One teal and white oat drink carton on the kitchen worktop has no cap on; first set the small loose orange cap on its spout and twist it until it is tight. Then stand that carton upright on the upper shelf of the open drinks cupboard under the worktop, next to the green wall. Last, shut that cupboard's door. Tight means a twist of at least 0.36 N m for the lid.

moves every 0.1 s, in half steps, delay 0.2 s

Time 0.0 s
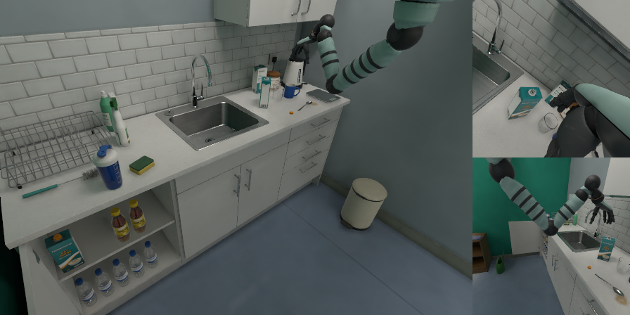C537 R596599632500600500436500577096t515488623i526605624m505606625r484606622l460602603e632611565

hold
B501495500
B502482500
B504466500
B505456500
B506455500
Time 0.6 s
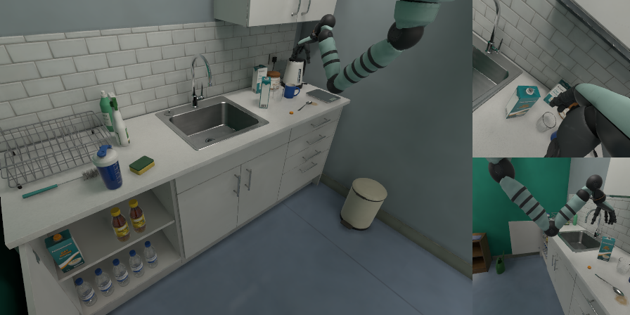C537 R599599636500600500436500577096t515488623i526605624m505606625r484606622l460602603e634611568

B505462500
B503475500
hold
hold
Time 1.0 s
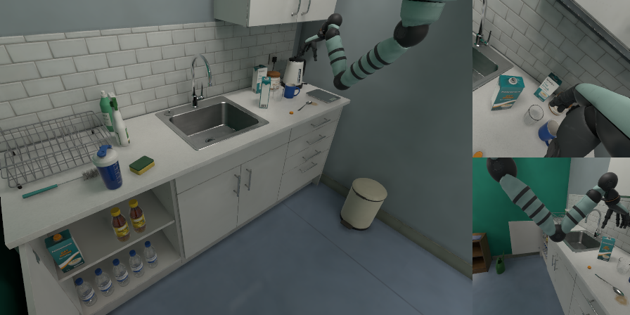C537 R611599648500600500436500577096t515488623i526605624m505606625r484606622l460602603e647611581

hold
hold
hold
hold
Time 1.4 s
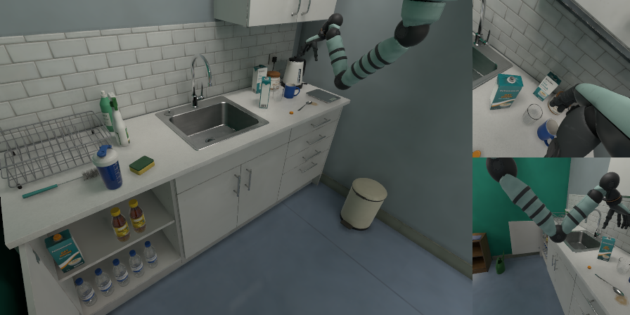C537 R612599650500600500436500577096t515488623i526605624m505606625r484606622l460602603e648611583

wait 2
R503502503502502499500
R505504506503502497500
R508506509506504495500
R507508512508506494500
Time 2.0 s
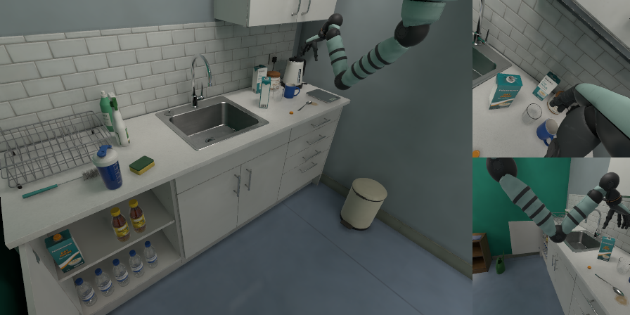C537 R613600650501600501437500577096t515488623i526605624m505606625r484606622l460602603e648611583

R509512514508506494500
R508512516509506492500
R508514519514506491500
R505514519515506493500
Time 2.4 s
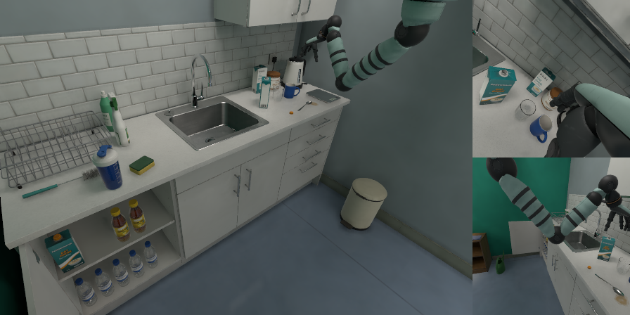C537 R615602653506600506440498580096t515488623i526605624m505606625r484606622l460602603e650613581

R504516517515504493500
R500516516516502494500
R493518511517500496500
R488520507517496499500
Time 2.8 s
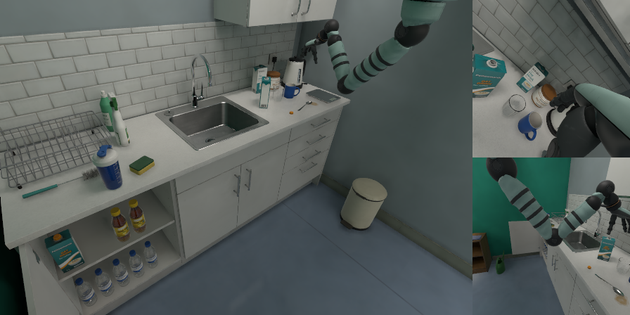C537 R616605658512598517443493582096t515488623i526605624m505606625r484606622l460602603e652615579

R484524503516494500500
R481526495514492501500
R474530488513488503500
R471534480509486505500
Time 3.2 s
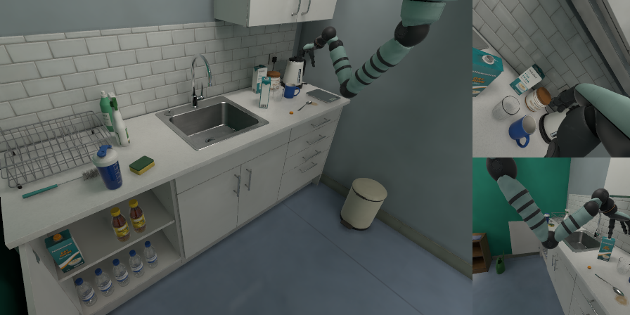C537 R613609659513595529440484578096t515488623i526605624m505606625r484606622l460602603e655619575

R471536475505484506500e514516476
R470540467502484506500e513514479
R472542463499482506500e513512481
R474544459497482505500e513512481
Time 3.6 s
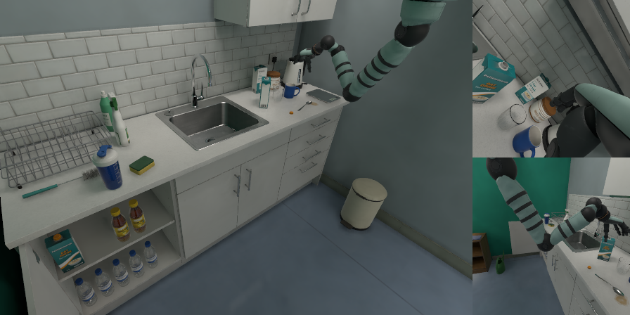C537 R607616655506593536433477570096t515488623i526605624m505606625r484606622l460602603e659622570

R477542457495484507500
R481542456492484506500
R486538457491484505500
R491532464491488502500
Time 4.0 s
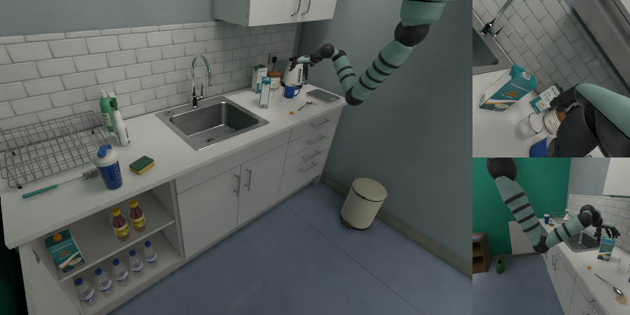C537 R602625645497594534425475562096t515488623i526605624m505606625r484606622l460602603e661625565

R493528467491490502500
R494522474494492502500
R498516481496494501500
R497510487496496501500
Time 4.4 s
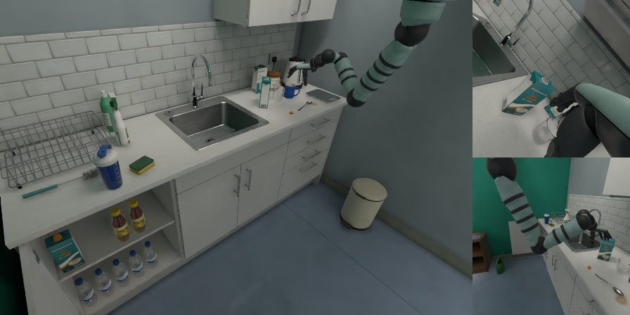C537 R599632637493596528420477556096t515488623i526605624m505606625r484606622l460602603e663626563

hold
R500500500
hold
hold
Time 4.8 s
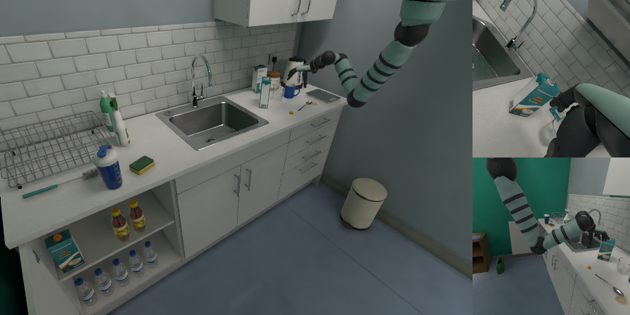C537 R599634635491596526419478555096t515488623i526605624m505606625r484606622l460602603e663627562

R500522500492500496500t500501500i500499500m500499500r500499500l500499501
R500548500481500492500t500504501i500496501m500495500r500495500l501497502
R500572503474500490500t500508501i499493501m500492500r501492500l501494503
R500592503471500490500t500510501i499491501m500490500r501490500l502493504
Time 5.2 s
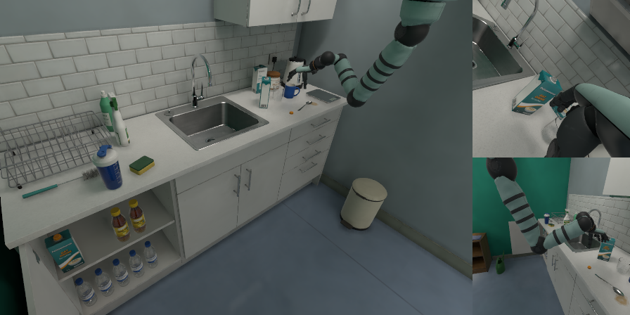C537 R599637635493597522419482556096t515489623i526604625m505606625r484605622l460601604e663626563

R500606500475500492500t500511500i499490500m500489500r501490500l502492503
R499608498483500496500t500510500i499490500m500489500r501490500l502492503
R500606497492500499500t500510500i499490500m500489500r501490500l502492502
R502596499499500498500i499490500m500489500r501489500l502492501
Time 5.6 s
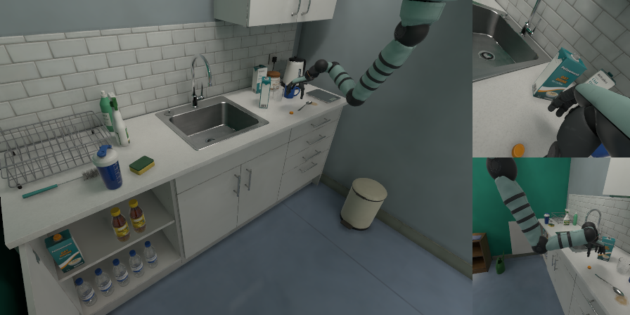C537 R599655635499600504418497557080t515499624i525594626m505595625r485595622l462593608e663626564

R504572502t500506500i500496500m500495500r500495500
R503546500t500504500i500497500m500495500r500495500l501496500
R501522502t500504500i500497500l501497500
Rt500502500i500499500m500499500
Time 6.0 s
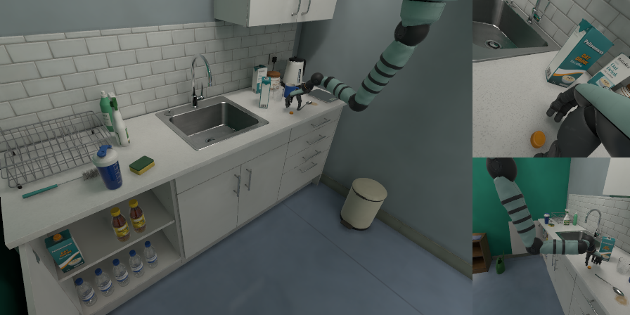C537 R599676634500600499418501557057t515510624i524583626m505582625r486582622l465582609e664629556

Rt500511499i500494499m500497499
Rt500502500i500498500m500499500
R500500500t500505500i500496500m500497500r500497500l501497500
R500510500t500500501
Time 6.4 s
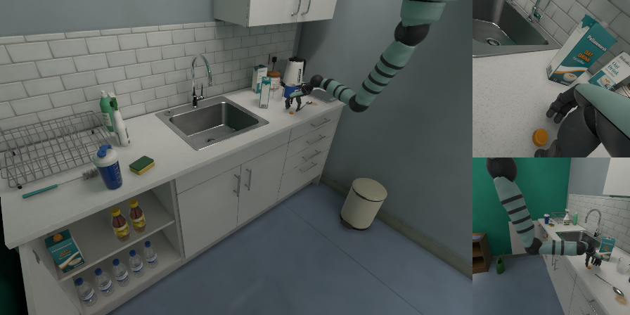C537 R599678634500600500418500557046t515517624i523578625m505579625r486580622l465580609e664630555

R498522501t500504500i500495500m500495500r501494500l501495500
R498526501t500507500i499492500m500492500r501492500l501493500
R498522501t500510500i499490500m500490500r501490500l502491500
R500514500t500511500i499489500m500489500r501489500l502490500
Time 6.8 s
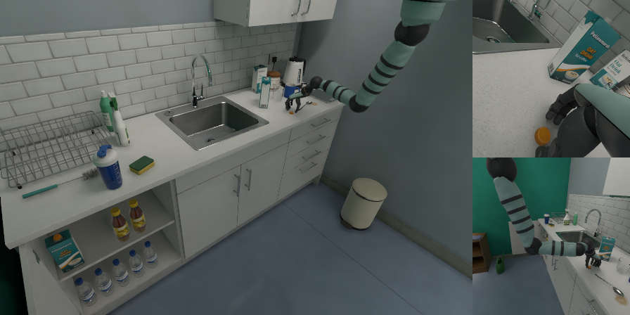C537 R599681634500600500418500557040t515519625i523574626m505575625r487575622l466575609e664630554

Rt500509500i499494500m500495500r500494500l501495500
Rt500499500i500499500m500495500r500494500l501495500
Rt500507497i500494498m500498499r500495500l501494500
Rt502519493i499488496m500495498
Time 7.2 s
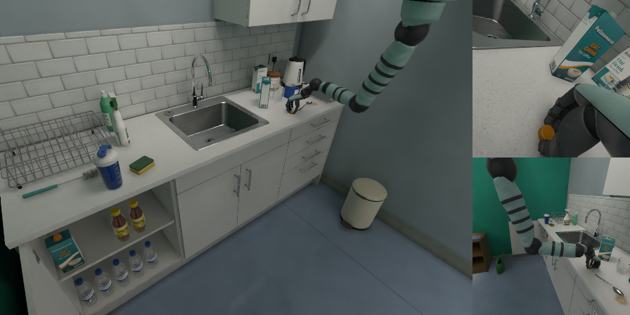C537 R599684635500600500418500557022t515528625i522565626m505565626r488564622l468566610e664630554

Rt503530489i499484495m500494497
Rt504530489i499484495m500492497r500499500
Rt504528489i499483494m500490496r500499500
Ri498482493
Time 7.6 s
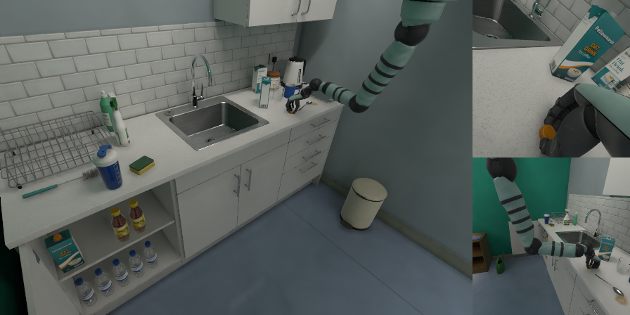C537 R599684635500600500418500557019t515530624i522564625m505565625r488560622l469560610e664630554

Rt504526490
R500496500t504524491i499483494
R497478500
R494454502500500503500t504522492i499485495m500490496
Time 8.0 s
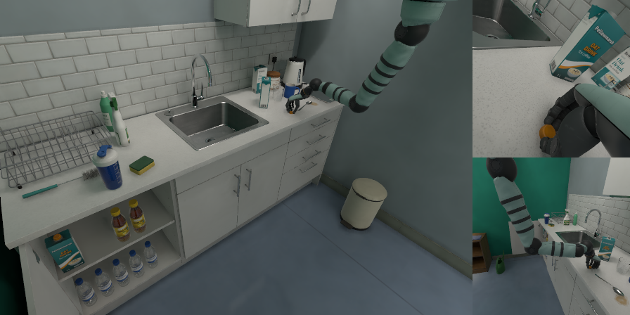C537 R599684635500600500418500557019t514531624i522564625m505566626r488559622l469560609e664630554

R486428511503500503500m500491496
R477412522510500502500t503521492
R463404531515500506500
R456406531516502507500
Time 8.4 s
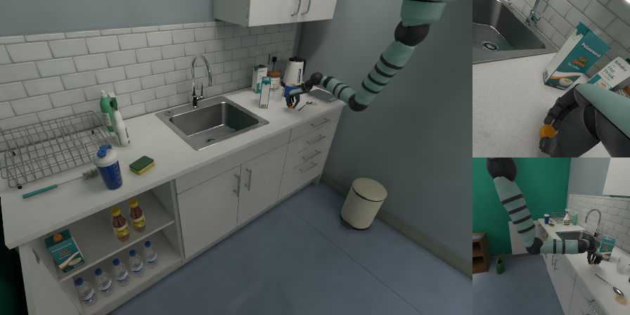C537 R597671636499600502418498557019t515531624i522564625m505565625r488559622l469560609e664629556

R450406534518502509500t503523492
R447406531518500509500t503524491
R443410529516500510500
R437414531510502510500
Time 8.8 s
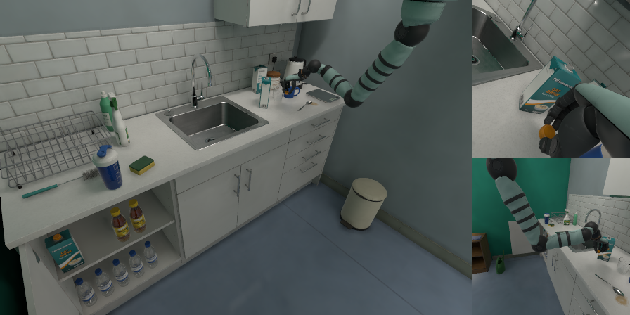C537 R587651644493599515419486557019t515531624i522564625m505565625r488559622l469560609e659626562

R427426537
R418440545496502501500
R416466543485502494500
R424486542477502488500
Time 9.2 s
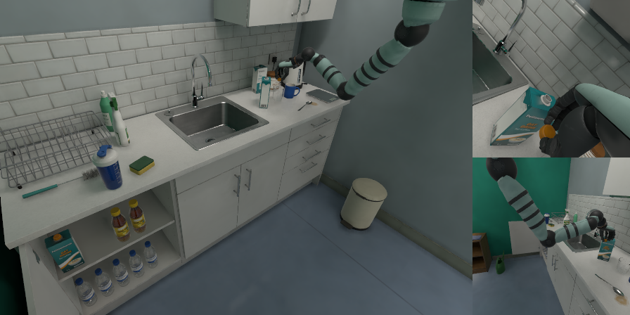C537 R572633652489597521420479557019t515531624i522564625m505565625r488559622l469560609e650620570

R436492532476504486500
R450492521479504487500
R469496507485502491500
R488496502
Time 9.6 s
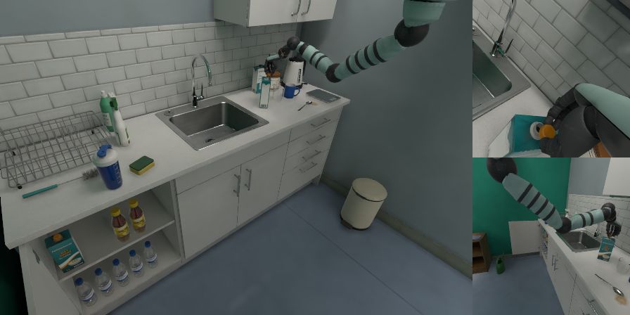C537 R557629659497600504421495561019t515531624i522564625m505565625r488559622l469560609e636603585

hold
hold
hold
R500504500
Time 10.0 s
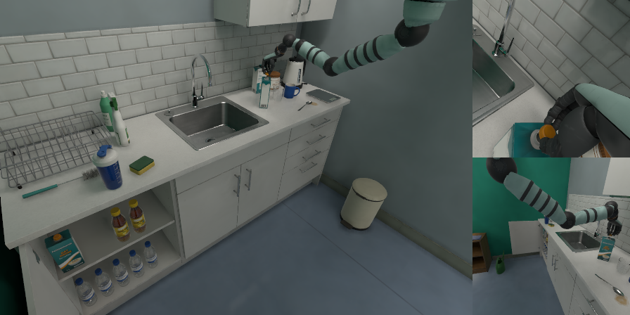C537 R554629659500600500421500561019t515531624i522564625m505565625r488559622l469560609e631596589

R502508499
R502512499
R502512499
R500510497
R500510497
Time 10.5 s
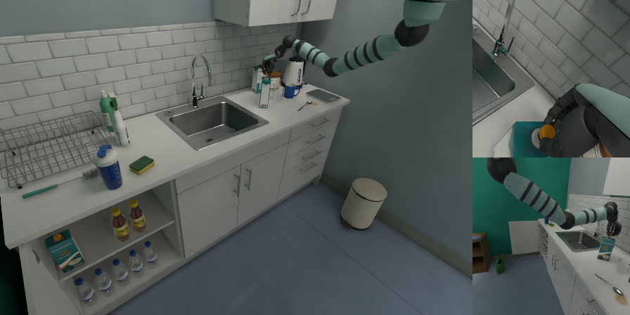C537 R554630659500600500421500562019t515531624i522564625m505565625r488559622l469560609e632597588

R500512500
R500512500
R500512500
R500500500
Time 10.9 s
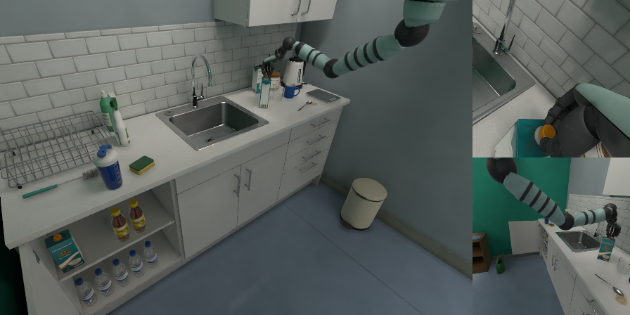C537 R554633659500600500421500562019t515531624i522564625m505565625r488559622l469560609e632598588

hold
R500496500
Rt505524491i499484495m500490497
hold
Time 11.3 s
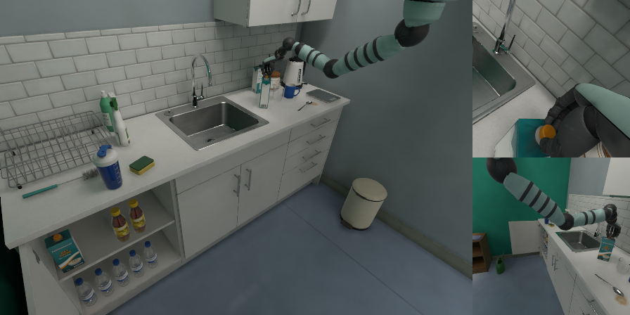C537 R554633659500600500421500561019t515531624i522564625m505565625r488559622l469560609e632598587

hold
hold
R499504498t503523492m500491496
R499508498
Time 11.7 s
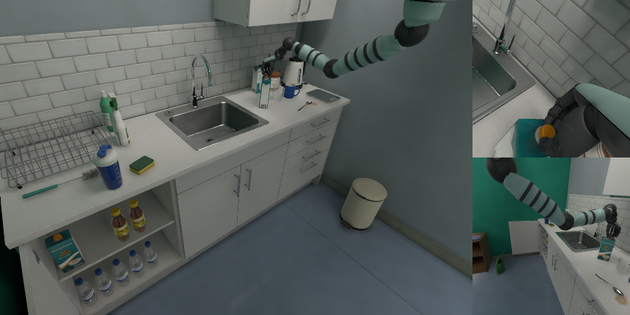C537 R554633659500600500421500562019t516531624i522565626m505565625r488559622l469560609e632598587

R502508499
R502508499t502522492i499485495
R502508499
R500510497
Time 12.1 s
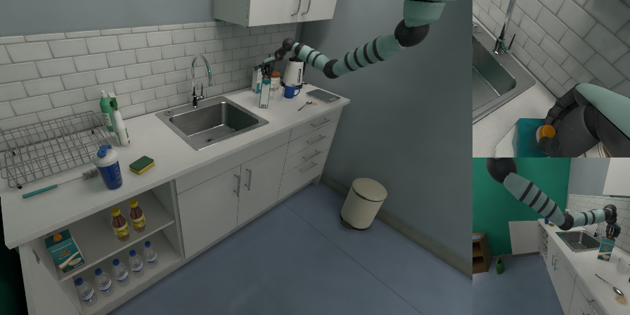C537 R554634659500600500421500562019t516531624i522564626m505565625r488559622l469560609e632598587

hold
R503510497
R502508496t502524492i499485495
R503506497
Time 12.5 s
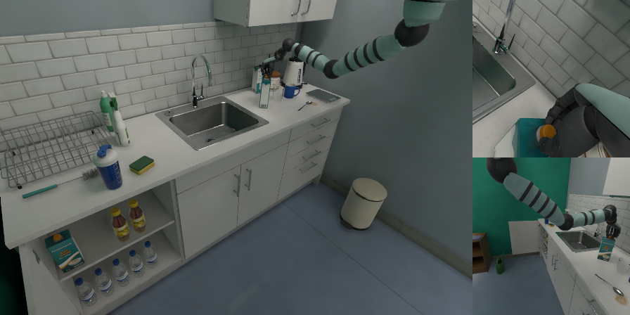C537 R554635659499600500421499562019t516531624i522564625m505565625r488559622l469560609e632598587

hold
R503506497
R501502494
R502504496t502523492
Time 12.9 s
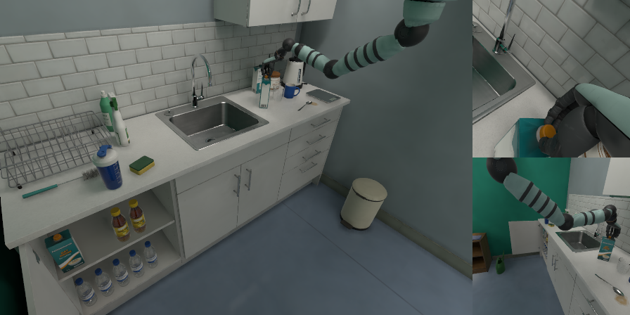C537 R554634659499600500421499562019t516531624i522564625m505565625r488559622l469560609e632598587

R499504498
R498502501
R500504500t502522492
R500506500
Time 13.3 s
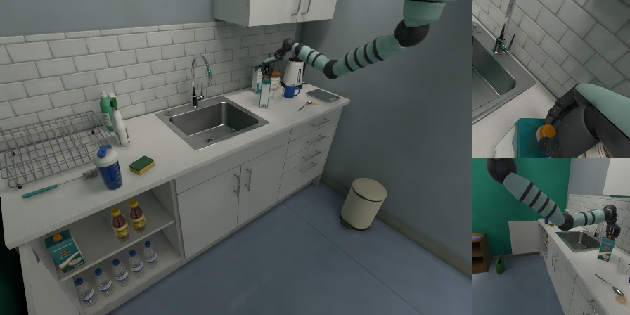C537 R554634659500600500421499562019t516531624i522564625m505565625r488559622l469560609e632598587

R499506498
R497506500
R500506500
R504504502
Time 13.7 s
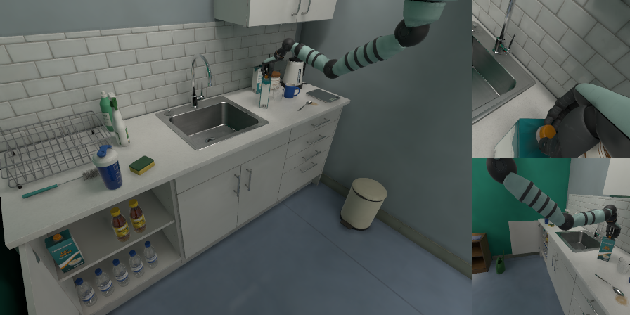C537 R554634659500600500421500562019t516530624i522563625m505565625r488559622l469560609e631598587

hold
R504502502
R506500501
R506502501
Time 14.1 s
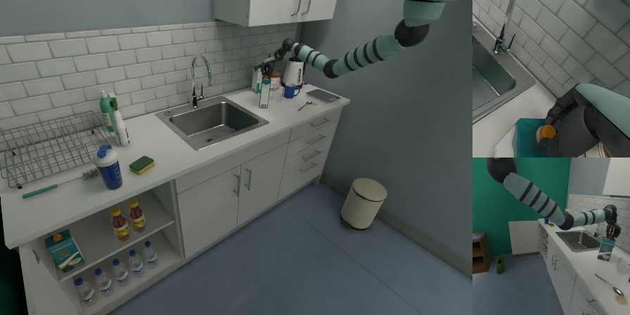C537 R554634660500600500421500561019t516530624i522563625m505564624r488559622l469560609e631598587

R504500499
R502500499
R502502499
R500504500
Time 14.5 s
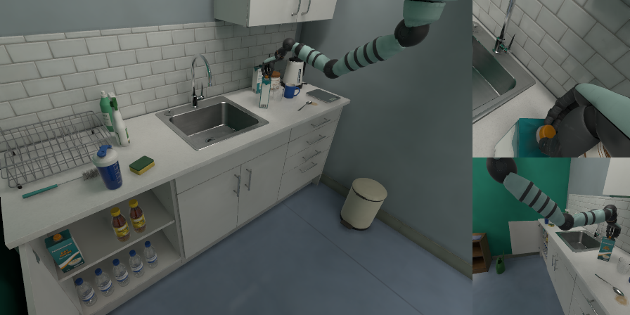C537 R554634659500600500421500561019t516530624i522563625m505565625r488559622l469560609e632598587

R500506500
R502508499
hold
hold
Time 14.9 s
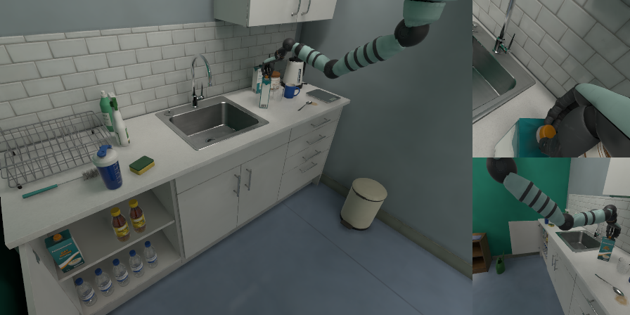C537 R554634659500600500421500562019t516530624i522563625m505565625r488559622l469560609e632598587

R503506497
R502504496
hold
R501504494
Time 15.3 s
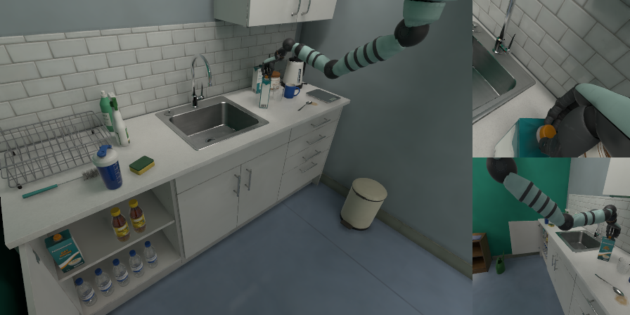C537 R554634659499600500421499562019t516530624i522563625m505565625r488559622l469560609e632599587

R498502494
R496504495
R497506497
R500508497
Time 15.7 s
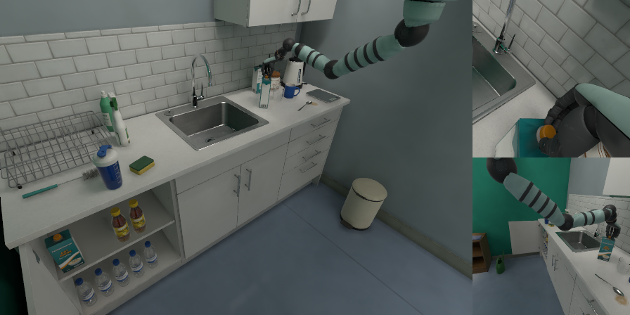C537 R554634659500600500421500562019t515530624i522563625m505565625r488559622l469560609e632599587

hold
R500508497
hold
R499504496
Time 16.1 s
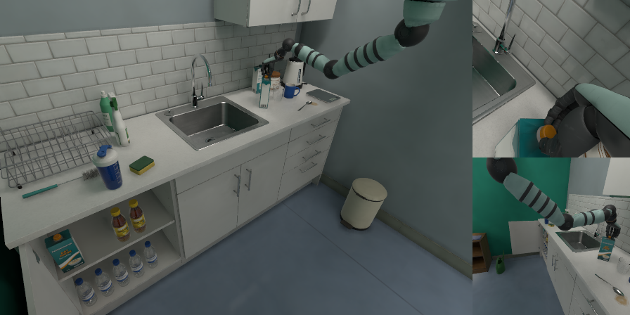C537 R554634659500600500421499562019t515530624i522563625m505565625r488559622l469560609e632599587

hold
R500508497
hold
R500510497
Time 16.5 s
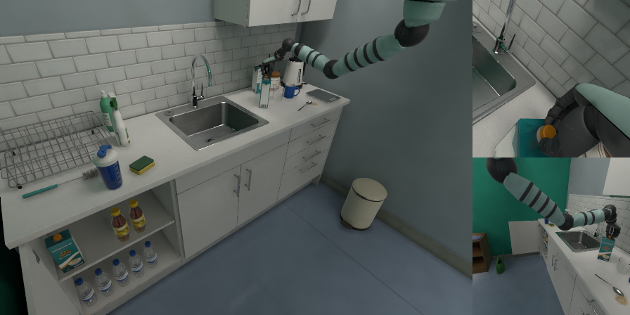C537 R554634659500600500421500562019t515530624i522563625m505565625r488559622l469560609e632598587

hold
R499508496
R497506497
hold
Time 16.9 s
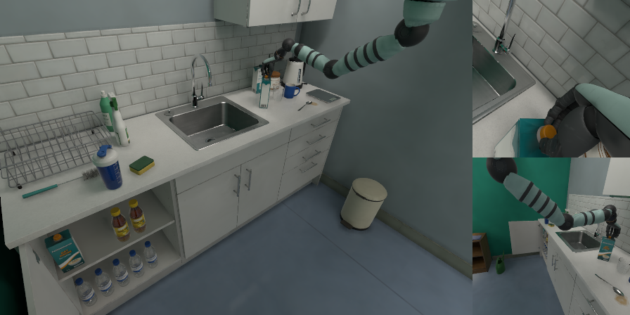C537 R554635659500600500421499562019t515530624i522563625m505565625r488559622l469560609e632598587

R500506497
hold
R500508497
R500508497
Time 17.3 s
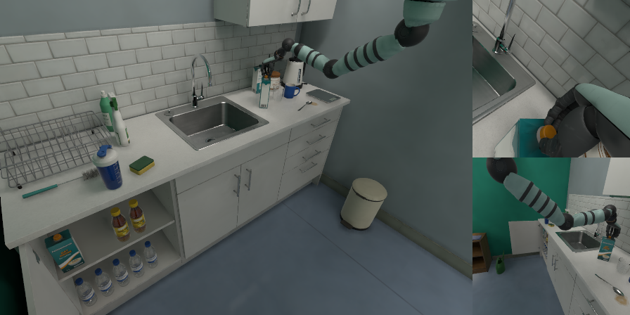C537 R553634659500600500421500562019t515530624i522563625m505565625r488559622l469560609e631598587

R499506498
R498506501t502524491
hold
R501502502
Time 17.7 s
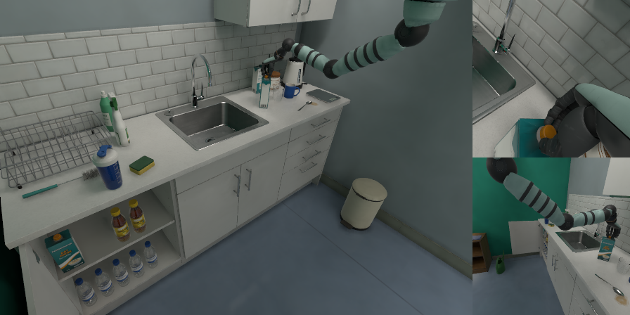C537 R554635659500600500421500562019t515530624i522563625m505565624r488559622l469560609e631598587

R504502502
hold
R503500503
hold
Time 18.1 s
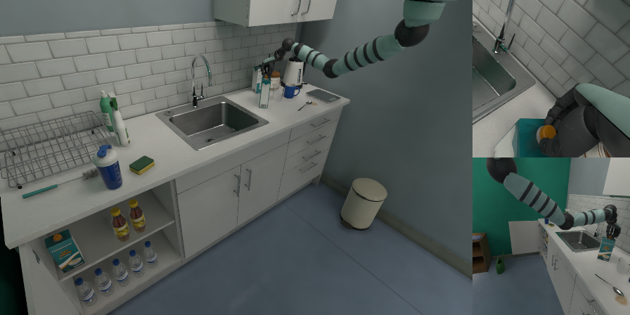C537 R554634660500600500421500562019t515530624i522563625m505565624r488559622l469560609e631598587

R501504504
R501506502
R502506499
hold
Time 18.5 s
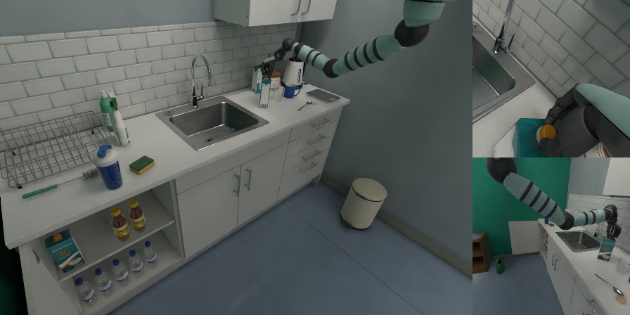C537 R554634660500600500421500561019t515530624i522563625m505565625r488559622l469560609e631597588

R503504500
R507502499
R506504498
R504502499
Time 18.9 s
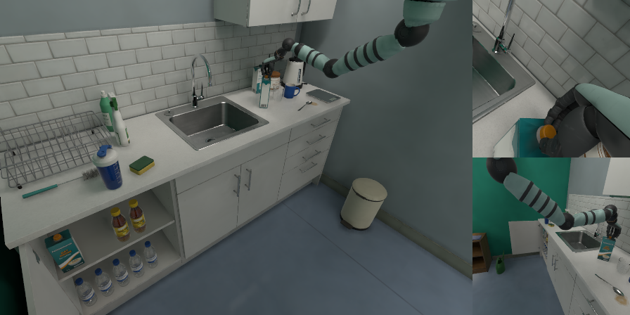C537 R554634660500600500421500561019t515530624i522563625m505565625r488559622l469560609e632598588

R503502497
R503504500
hold
R501506502
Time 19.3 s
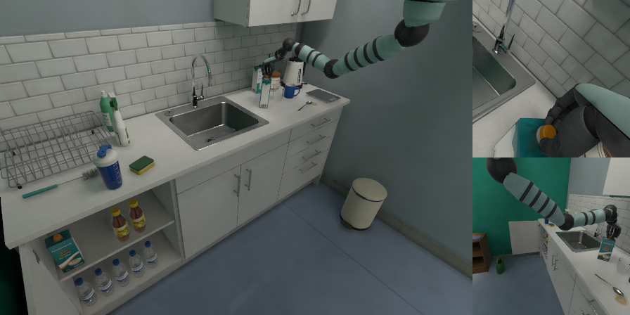C537 R555634660500600500421500562019t515530624i522563625m505565625r488559622l469560609e632598587

R503508500
hold
R503506497
R505504496
